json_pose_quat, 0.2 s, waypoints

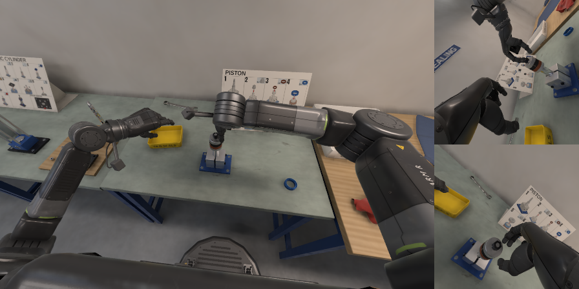R 469 32 207, 0 0 -100, 100 5 0, 34, tips 15 23 124, 24 71 125, 7 71 125, -10 40 66, -21 39 60. L 462 246 220, 59 -16 -79, -40 79 -46, 43, tips 15 -7 125, 15 -86 126, 6 -44 74, -10 -40 66, -22 -39 60. Base. Head 6 50. Camera 75 10 640, 62 6 -78, 10 -100 0
{"right": {"position": [0.469, 0.032, 0.207], "rotation": [0.000, 0.688, 0.726, 0.000], "gripper": 0.034, "thumb": [0.015, 0.023, 0.124], "index": [0.024, 0.071, 0.125], "middle": [0.007, 0.071, 0.125], "ring": [-0.010, 0.040, 0.066], "little": [-0.021, 0.039, 0.060]}, "left": {"position": [0.462, 0.246, 0.220], "rotation": [0.274, -0.274, 0.906, -0.169], "gripper": 0.043, "thumb": [0.015, -0.007, 0.125], "index": [0.015, -0.086, 0.126], "middle": [0.006, -0.044, 0.074], "ring": [-0.010, -0.040, 0.066], "little": [-0.022, -0.039, 0.060]}, "base": [0.000, 0.000, 0.000], "head": [0.098, 0.879]}

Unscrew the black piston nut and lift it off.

{"right": {"position": [0.455, 0.052, 0.207], "rotation": [0.000, 0.687, 0.726, -0.001], "thumb": [0.014, 0.023, 0.125], "ring": [-0.010, 0.040, 0.065]}, "left": {"position": [0.462, 0.245, 0.220], "index": [0.015, -0.086, 0.125], "middle": [0.006, -0.044, 0.075], "little": [-0.021, -0.039, 0.060]}}
